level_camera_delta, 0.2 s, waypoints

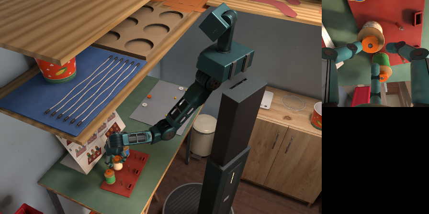R -235 1238 965, -2 100 0, 43 1 -90, 48, tips 0 -35 153, 26 15 152, -27 15 152. Base. Camera 2223, 1 66 75, 100 -1 0

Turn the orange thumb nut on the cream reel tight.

R524502516500500499498t500504499i500501500m500500500
